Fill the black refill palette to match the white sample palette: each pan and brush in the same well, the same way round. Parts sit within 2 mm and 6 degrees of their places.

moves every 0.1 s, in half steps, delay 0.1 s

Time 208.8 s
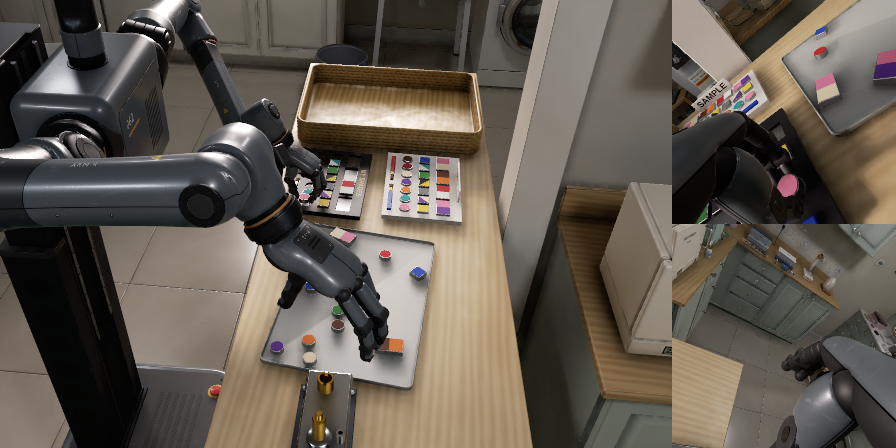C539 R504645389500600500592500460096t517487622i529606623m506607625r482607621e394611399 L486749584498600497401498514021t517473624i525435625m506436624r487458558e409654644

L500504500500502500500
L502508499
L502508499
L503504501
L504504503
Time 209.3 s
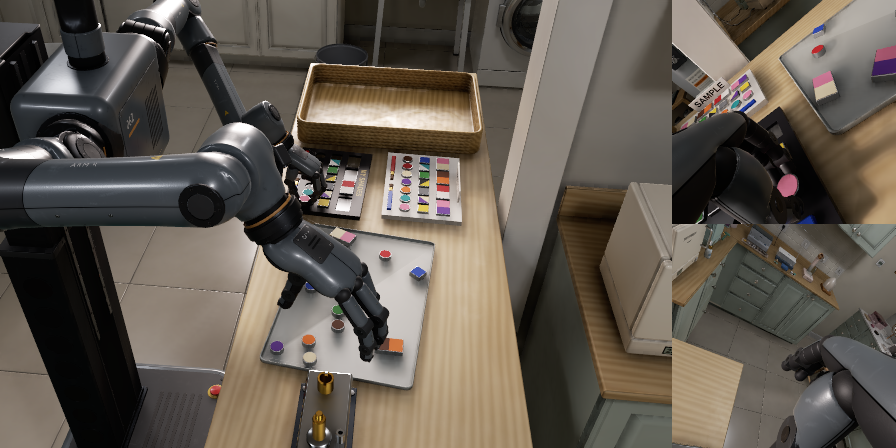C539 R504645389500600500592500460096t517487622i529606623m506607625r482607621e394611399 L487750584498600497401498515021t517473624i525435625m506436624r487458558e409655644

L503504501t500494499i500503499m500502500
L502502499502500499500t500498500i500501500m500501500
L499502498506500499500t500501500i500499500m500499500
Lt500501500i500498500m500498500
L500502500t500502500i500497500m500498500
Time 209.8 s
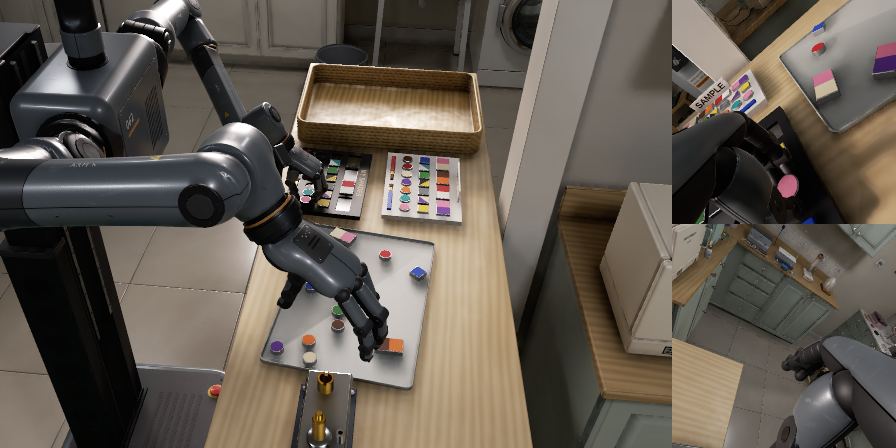C539 R504645389500600500592500460096t517487622i529606623m506607625r482607621e394611399 L487751584498600499401499515023t516475624i525435625m506435625r487458558e409657644

Lt500502500i500497500m500497500
Lt501505500i501493500m500495500r500500501
Lt501505500i501492500r500501505
Lt501505500i501493500m500497500
Lm500498500r500501505
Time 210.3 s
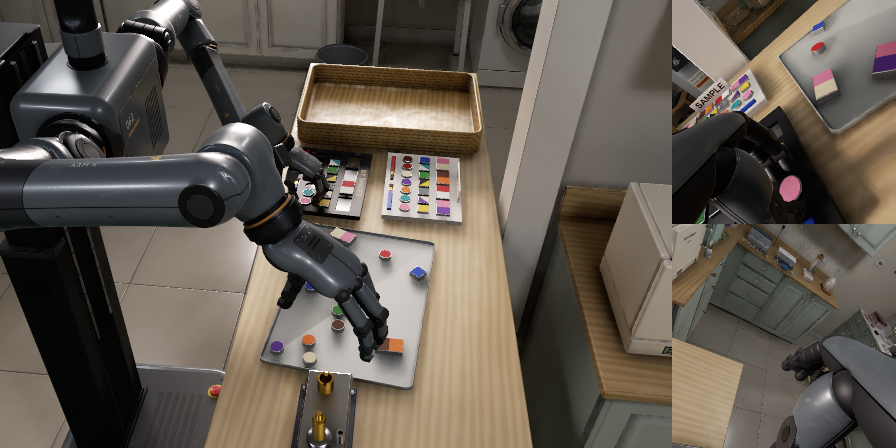C539 R504645389500600500592500460096t517487622i529606623m506607625r482607621e394611399 L487751584498600499401498515033t517479624i526428624m506430624r487459561e410657644

L500500500i500497500m500498500r500501504
L500490500t500503500
L500480500m500498501r500500502
L500482500t499500500i500501501
Lt500498500i500502500m500501500r500500501
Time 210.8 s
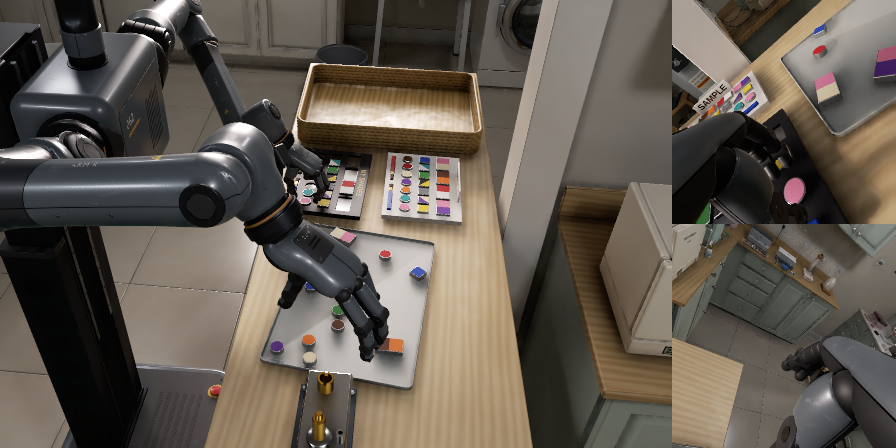C539 R504645389500600500592500460096t517487622i529606623m506607625r482607621e394611399 L487748584498600499401498515038t517481624i526425624m506428625r487460566e410655644

Lt500497500i500503500m500501500
hold
L501496497t499500500i500499500m500499500
L501478490t500501500i500499500
L503458476
L508460436502498499500
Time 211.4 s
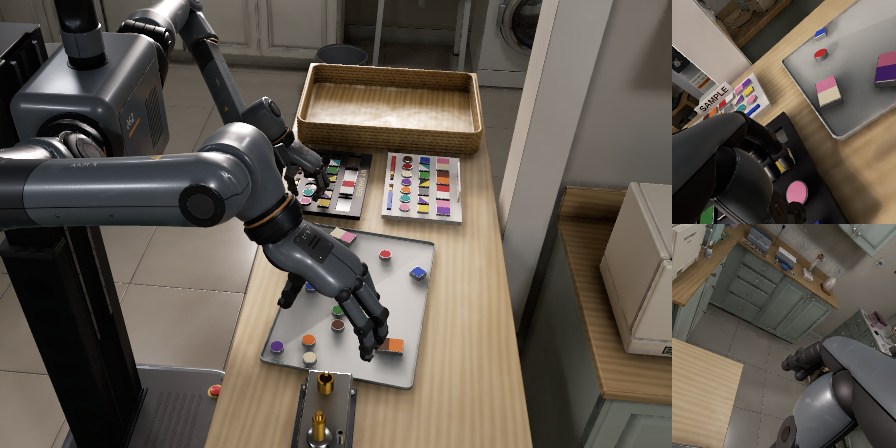C539 R504645390500600500592500460096t517487622i529606623m506607625r482607621e394611399 L487746583498600499401498515035t517479624i526427625m506428625r487460567e411652644

L513472395e533604484
L515486373499498498500e548638467
L516496371499498498500e559644445
L513500370501498497500e564634426
L509500370501498497500e569616410
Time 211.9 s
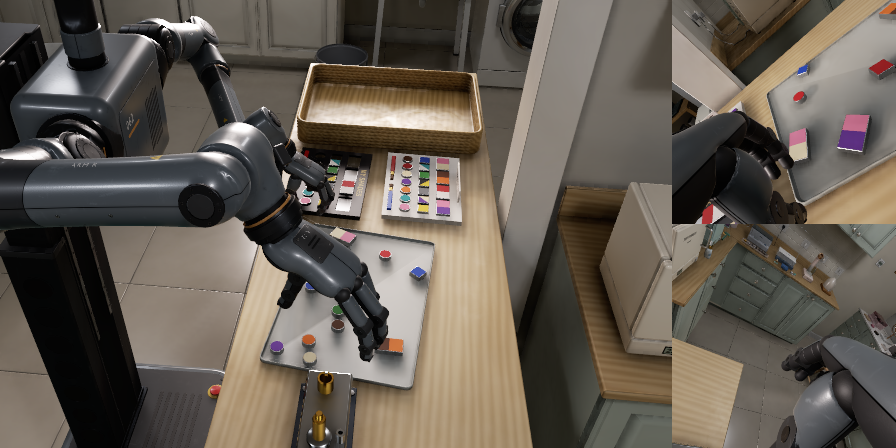C539 R504645390500600500592500460096t517487622i529606623m506607625r482607621e394611399 L491740556499600499401500513036t517480624i526427625m506427625r487460567e421678637

L506500369499498498500e569596401
L506500369499498498500e567578393
L506498369499498498500e563562386
L504498370499498498500e556548382
L502500371499498498500e548536380
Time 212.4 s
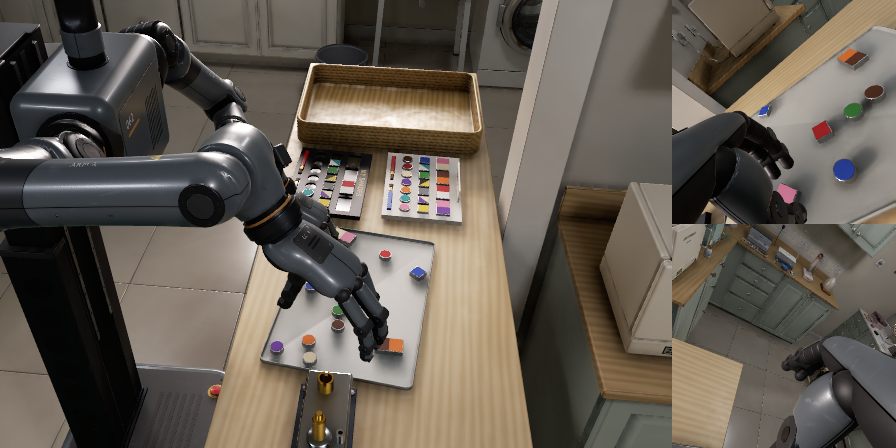C539 R504645389500600500592500460096t517487622i529606623m506607625r482607621e394611399 L493740520501600500401501511036t517480624i526427625m506427625r487460567e439703609

L501500369498498496500e543524378
L500500370498498496500e536512378
L497500374499498498500e526502381
L496504388499498498500e516496396
L497510411e507492417
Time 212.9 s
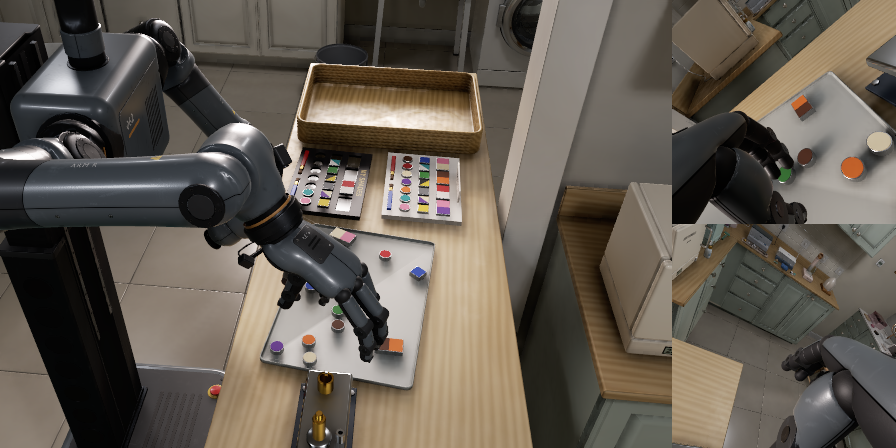C539 R504645389500600500592500460096t517487622i529606623m506607625r482607621e394611399 L493740485504600501400504509036t517480624i526427625m506427625r487460567e450708575

L499518448e500496454
L499524482497500499500e497500486
L500518500
hold
hold
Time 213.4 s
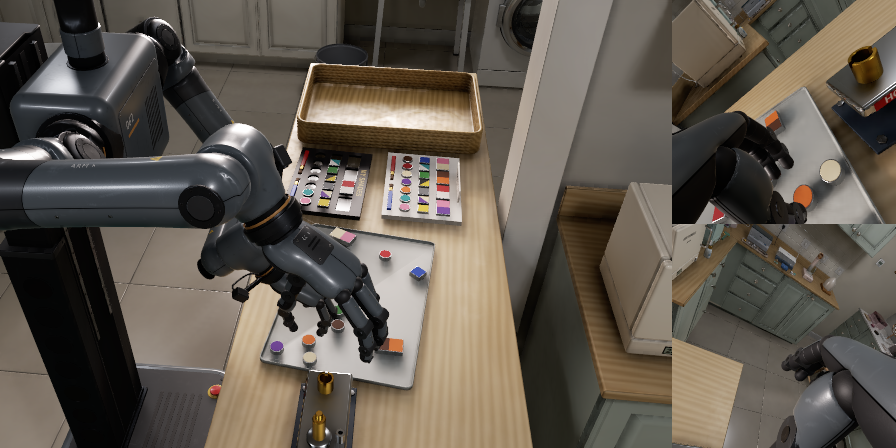C539 R504645389500600500592500460096t517487622i529606623m506607625r482607621e394611399 L493744471505600500400505508036t517480624i526427625m506427625r487460567e451707563

hold
L503520501
L503540501500498500500t500498500i500502500m500502500
L501540502t500496500r500500499
L501530502t500498500m500503500r500499500
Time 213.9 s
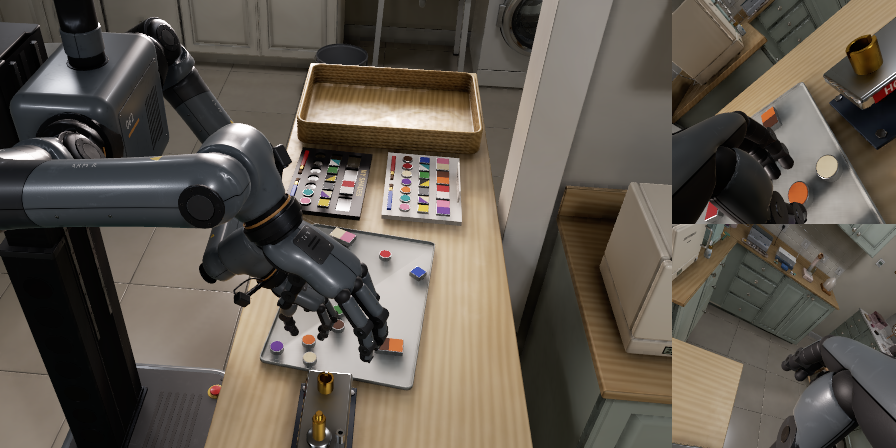C539 R504645389500600500592500460096t517487622i529606623m506607625r482607621e394611399 L493748472505600500400505508035t517479624i526427625m506428625r487460567e450708563

L500518500t500495500i500505500m500506500r500500501
L500510500r500500501
Lt500496500i500505500m500506500
Lt500496500i500505500m500506500
Lt500501500i500505500m500501500
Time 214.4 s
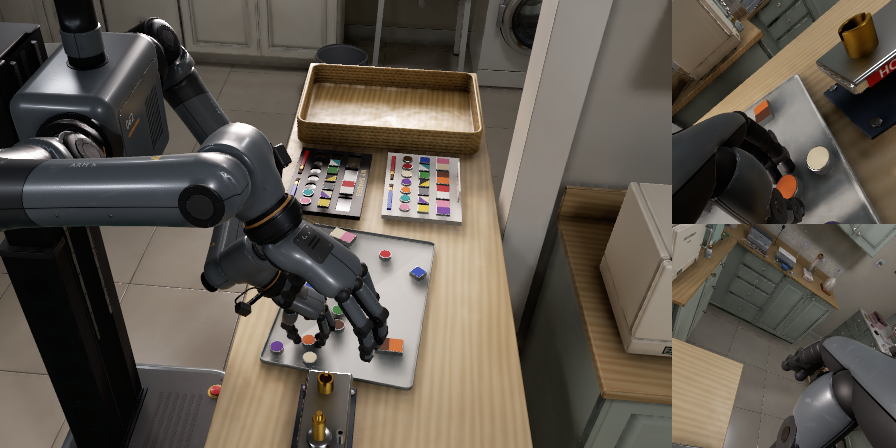C539 R504645389500600500592500460096t517487622i529606623m506607625r482607621e394611399 L493753472505600500400505508024t517474624i525433625m506434625r487460567e449709563

Li500505500m500500499
Lt500495499i500501499m500503498r500500499
Lt501491498i500501499m500505498r500500497
L500500500
L501486502m500504499r500500497
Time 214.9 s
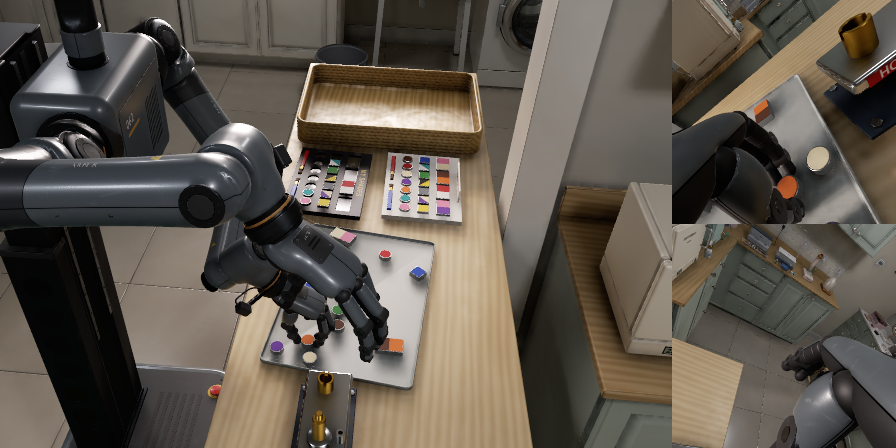C539 R504645389500600500592500460096t517487622i529606623m506607625r482607621e394611399 L493753472505600500400505508022t517475624i525436624m506436624r487460566e449709563

L502470504t500493499i500503499r500500497
L508452519r500500497
L515442540r500500497e517492536
L527454574498502501500
L538470602499502503500i500502500r500499498
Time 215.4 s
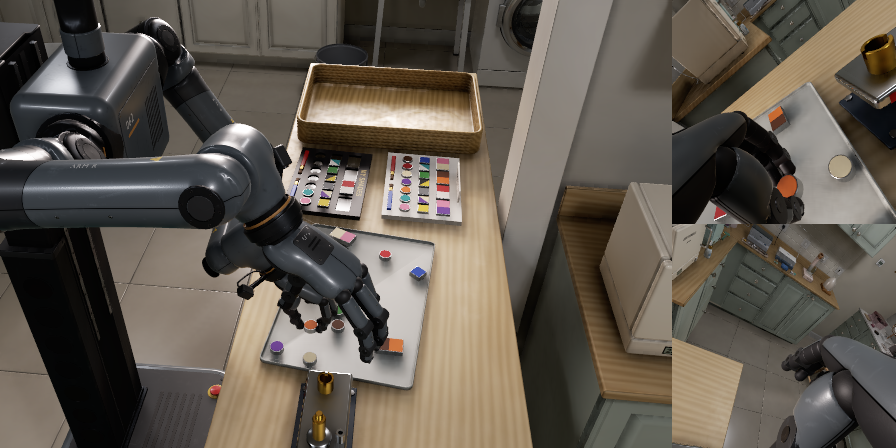C539 R504645389500600500592500460096t517487622i529606623m506607625r482607621e394611399 L495744476505600500400505508021t517474624i525436624m506436625r487460561e451708567

L537486617
L531496620501502502500e485488606
L527500620r500499498e480480609
L522500620499502503500e469476606
L516502621e458470603
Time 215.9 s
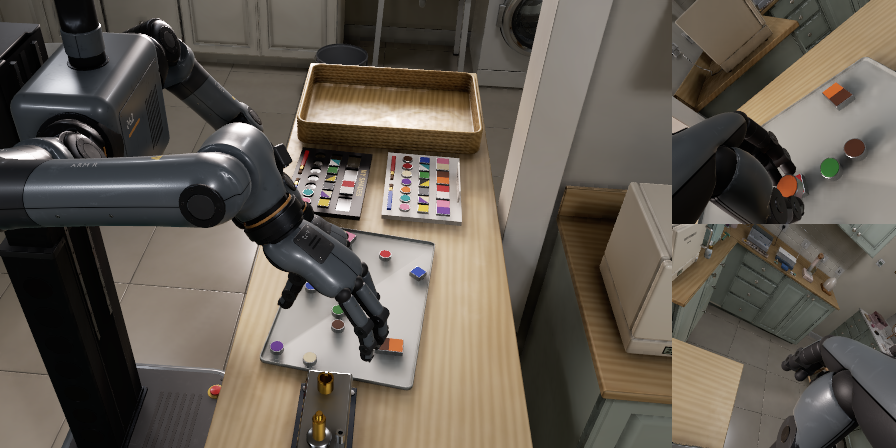C539 R504645389500600500592500460096t517487622i529606623m506607625r482607621e394611399 L504740507503600499401503510021t517474624i525435625m506436625r487459559e448705595

L510500622e453462601
L504500623501502502500
L498500622499502503500
L491500621499502503500
L487500621e436420583
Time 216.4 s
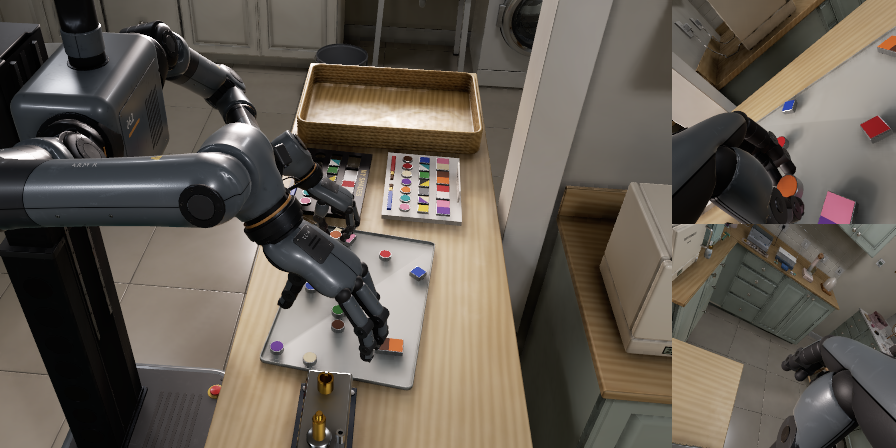C539 R504645389500600500592500460096t517487622i529606623m506607625r482607621e394611399 L506740540501600498401501511021t517474624i525435625m506436625r487458558e434694622

L481500620501502502500
L477500620499502503500
L470500619499502503500
L464500618
L461504612501502502500e460366522
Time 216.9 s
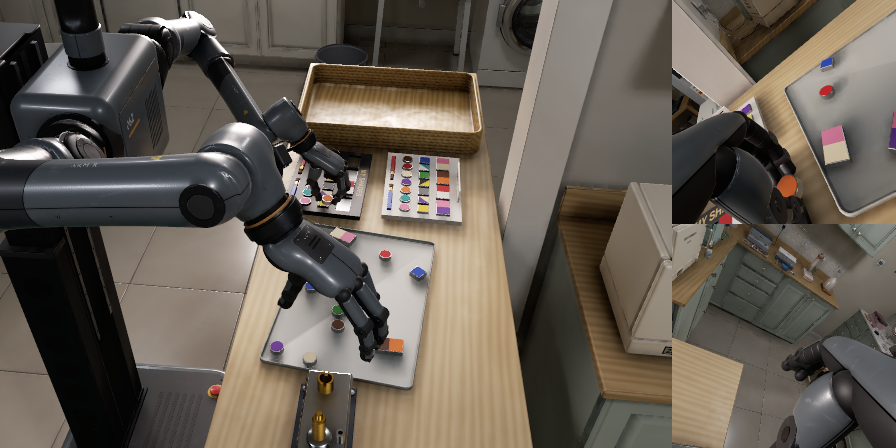C539 R504645389500600500592500460096t517487622i529606623m506607625r482607621e394611399 L500740573499600497401499513021t517474624i525435625m506436625r487458558e416667642

L460508606e479362507
L463522586499502503500
L469540565
L481540540
L493532515
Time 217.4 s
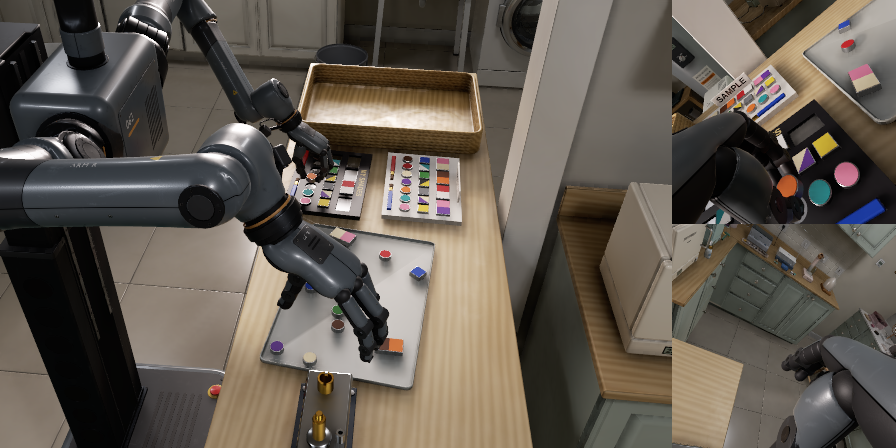C539 R504645389500600500592500460096t517487622i529606623m506607625r482607621e394611399 L490744599497600496401498515021t517474624i525435625m506436625r487458558e408642644

L499518503
hold
hold
hold
hold
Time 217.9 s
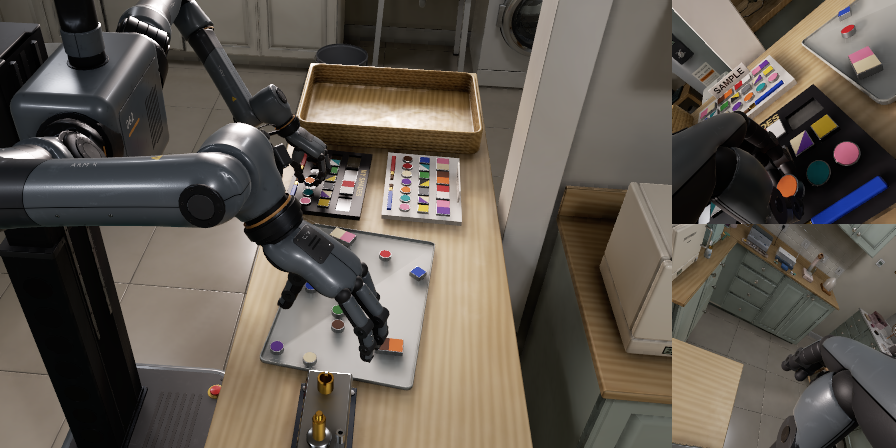C539 R504645389500600500592500460096t517487622i529606623m506607625r482607621e394611399 L489749601497600497401498515021t517474624i525435625m506436625r487458558e406646644

hold
L500506500
L501508502
L503508501
L504506503
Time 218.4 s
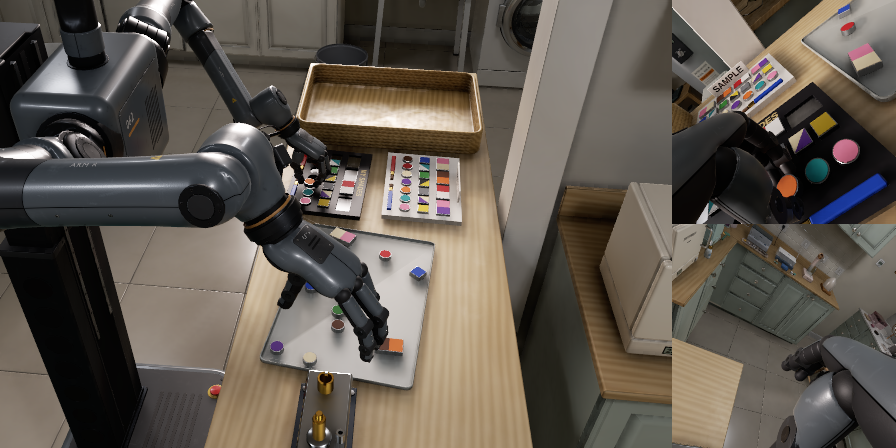C539 R504645389500600500592500460096t517487622i529606623m506607625r482607621e394611399 L489750601497600497401498515021t517474624i525435625m506436625r487458558e406647644

L504504503
L504504503t501495499m500503499
L503502501504500500500t500498500i500501500m500501500
L500502500506500499500t500501500i500499500m500499500
L499502498504502500500i500498500m500498500
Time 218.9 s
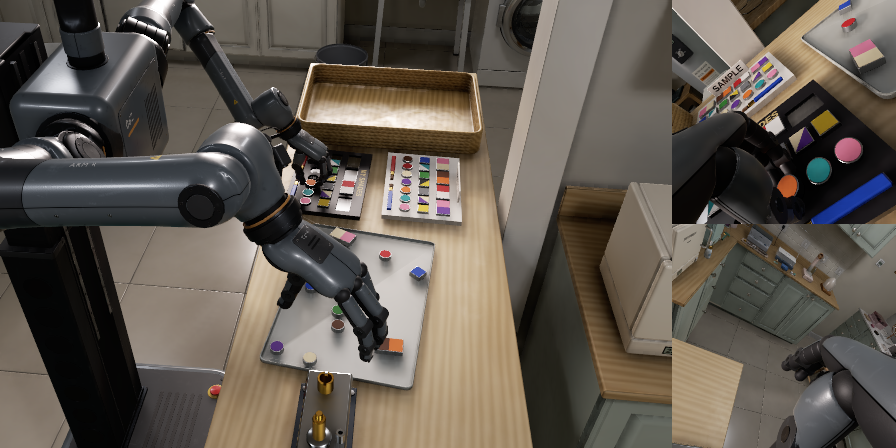C539 R504645389500600500592500460096t517487622i529606623m506607625r482607621e394611399 L490751601497600499401498515022t517475624i525435625m506436625r487458558e406649644

Lt500501500i500497500m500497500
Lt500502500i500496500m500497500
Lt500505499i501493500m500493500r500500501
Li501492500m500493500r500501505
Lt500502500i501493501m500493500
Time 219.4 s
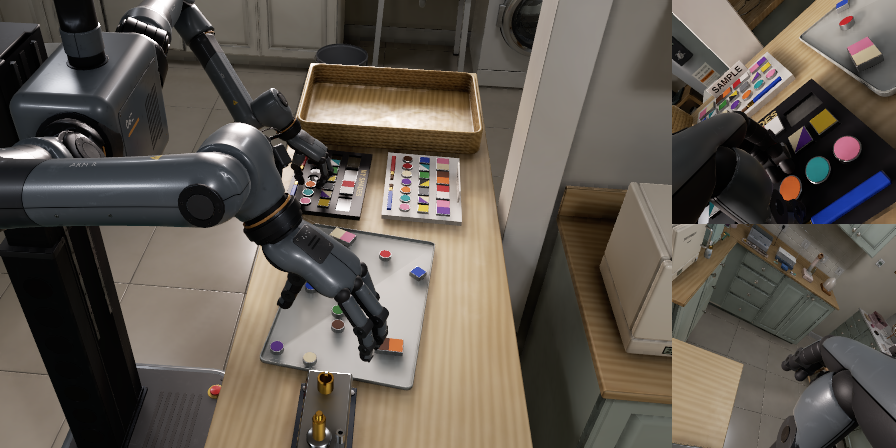C539 R504645389500600500592500460096t517487622i529606623m506607625r482607621e394611399 L490751601497600500401497515031t517478623i526431624m506431624r487458558e406649644

Lt500499500i501494500r500501506
L502500499i500496501m500495501r500501505
L502490499t500499500
L503480501
L502484499i500500501m500501500
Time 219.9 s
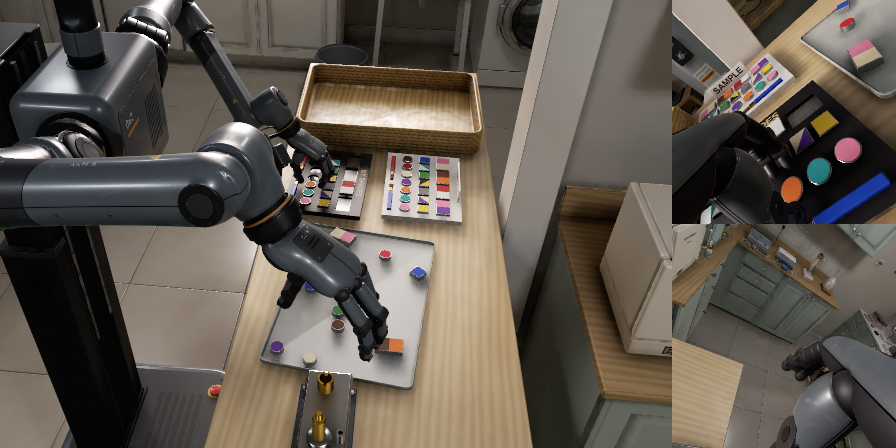C539 R504645390500600500592500460096t517487622i529606623m506607625r482607621e394611399 L490749601497600500401498515037t517479623i526425625m506425625r487460566e406648644

Li500503500m500503500
hold
Lm500502500
L500496500t500501500i500500499m500499500
L503478494500498500500m500499500
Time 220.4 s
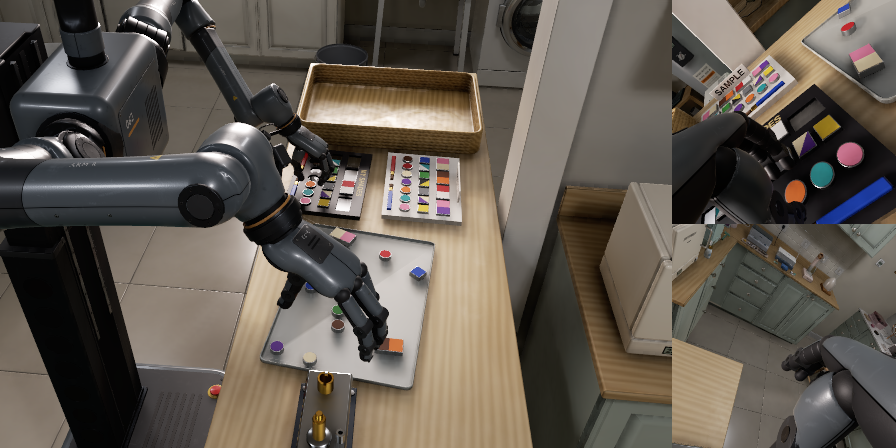C539 R504645389500600500592500460096t517487622i529606623m506607625r482607621e394611399 L490748601497600500401497515034t517479623i526428625m506428625r487460566e407646644

L510460481
L523462451501496497500e515512499
L535474422501492497500e515574503
L542484402500490500500e525620495
L542494390500492500500e541640480
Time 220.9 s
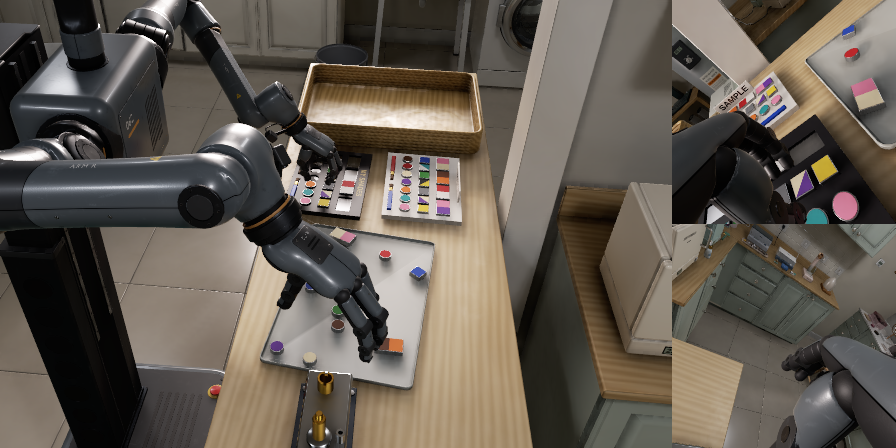C539 R504645389500600500592500460096t517487622i529606623m506607625r482607621e394611399 L496740589499600500401499510036t517479623i526427624m506427625r487460566e410649644

L539498380501492497500e559640461
L537500377501490497500
L533498377501490497500
L528498377501490497500
L523500376499490498500
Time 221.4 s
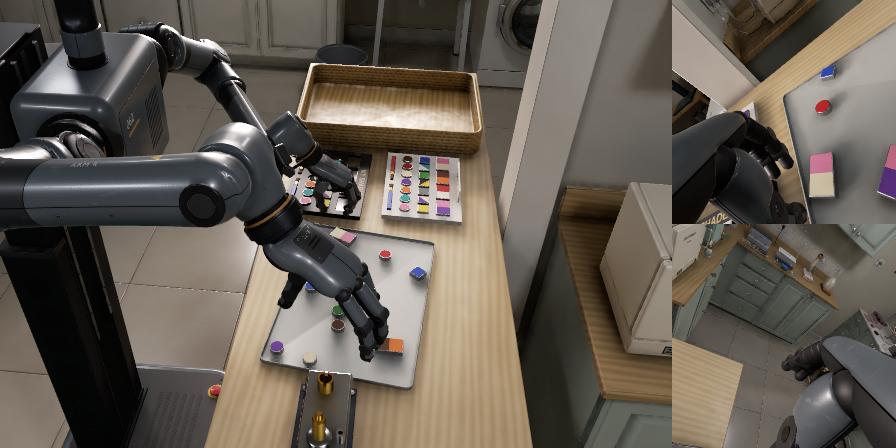C539 R504645389500600500592500460096t517487622i529606623m506607625r482607621e394611399 L506740556500600501400500502036t517479623i526427624m506427625r487460566e426685632

L519500376499490498500e572566403
L514500376498490496500e568550399
L509500374498490496500e559542392
L504500375501490497500e552532387
L499500373501490497500e545522382
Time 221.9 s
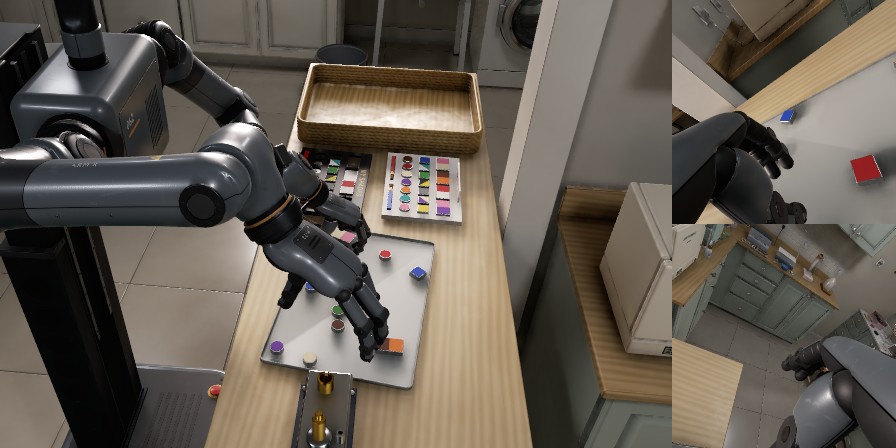C539 R504645389500600500592500460096t517487622i529606623m506607625r482607621e394611399 L511740521502600501400502492036t517479623i526427624m506427625r487460566e445702604

L494500373499490498500e536514382
L491502375499492498500e527506383
L488504386499492498500e527492396
L486506403499492498500e521486413
L489514435
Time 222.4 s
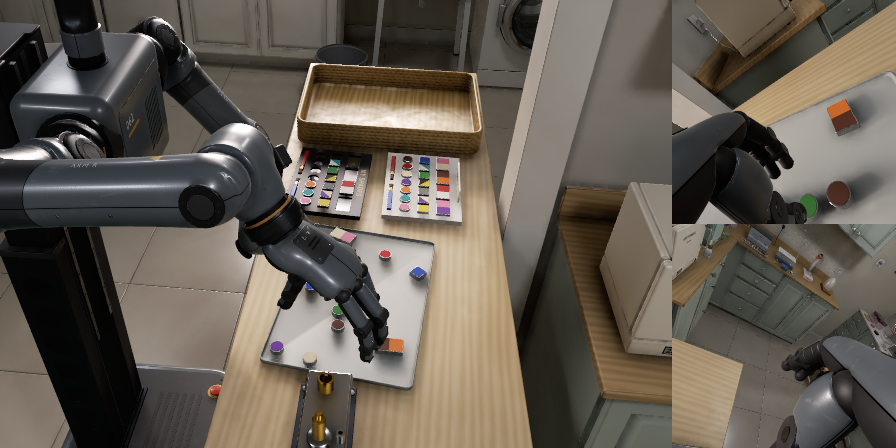C539 R504645389500600500592500460096t517487622i529606623m506607625r482607621e394611399 L509740488504600502402504483036t517479623i526427624m506427625r487460566e455705572

L495522471
L499520494497500499500
hold
hold
hold
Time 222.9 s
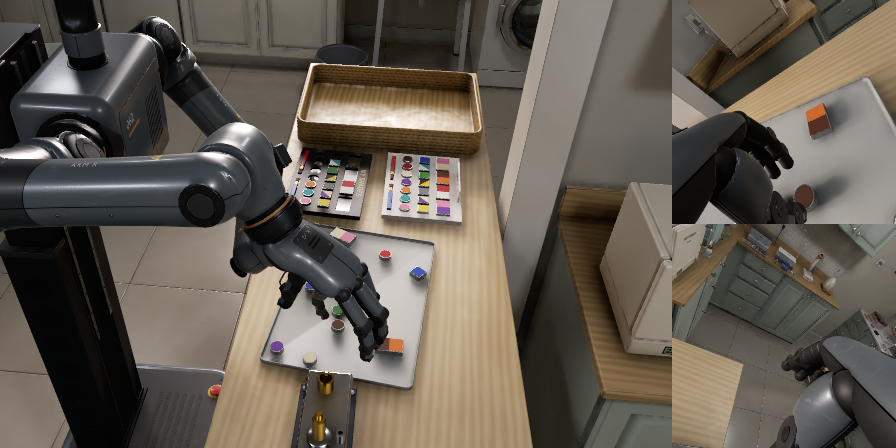C539 R504645390500600500592500460096t517487622i529606623m506607625r482607621e394611399 L508744482504600501402504482036t517479623i526427624m506427625r487460566e456704564

hold
Le488508495
Le468522488
Le455528481
L498502501e451528477
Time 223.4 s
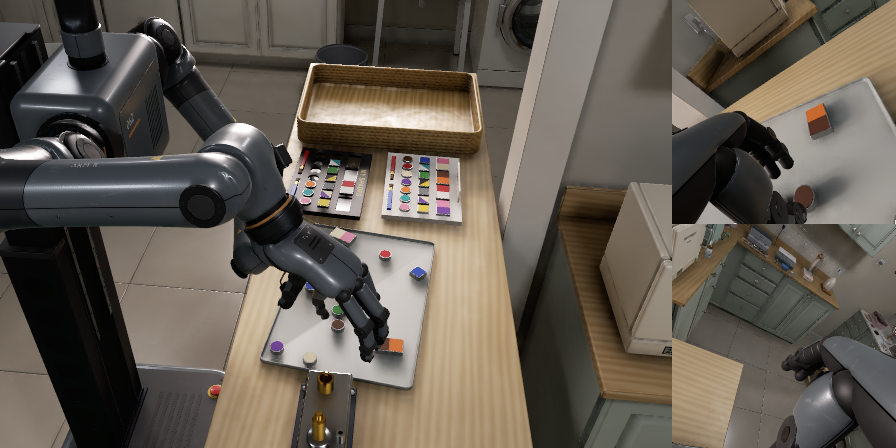C539 R504645389500600500592500460096t517487622i529606623m506607625r482607621e394611399 L508744482504600501402504482036t517479623i526427624m506427625r487460566e452706563

L498502501e465518483
Le485508493
L501500502
hold
hold
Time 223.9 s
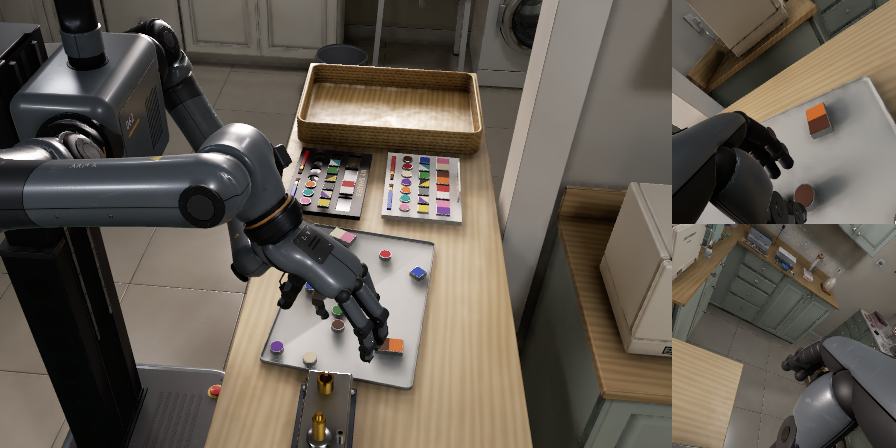C539 R504645389500600500592500460096t517487622i529606623m506607625r482607621e394611399 L508744482504600501402504482036t517479623i526427624m506427625r487460566e445710560

L499518498502500499500
L499536498t500498500i500502500m500502500
L499540498t500497499i500501500m500502499
L500532500t500498500m500502500
L500518500t500496500i500504500m500505500
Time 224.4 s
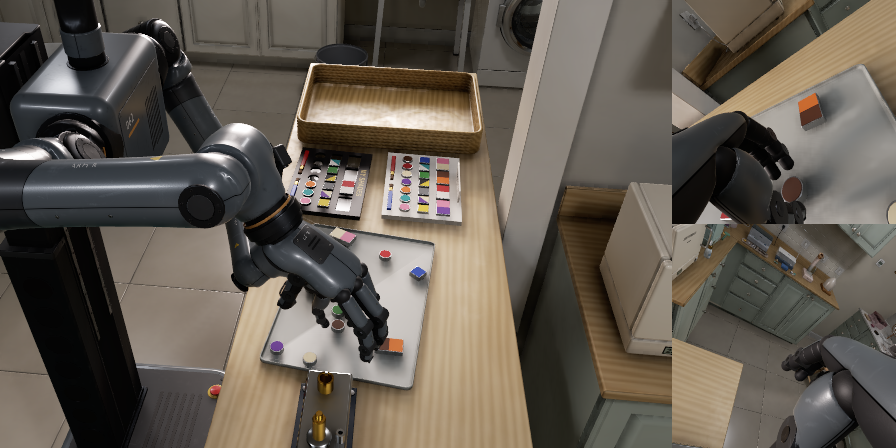C539 R504645389500600500592500460096t517487622i529606623m506607625r482607621e394611399 L508751482505600502402505482032t517477623i526428624m506428624r487460566e444711559

L500508500499500498500
Lt500497500i500504500m500505500
Lt500497500i500504500m500505500
Lt500497500i500504500m500505500
Lt500496500i500504500m500502500
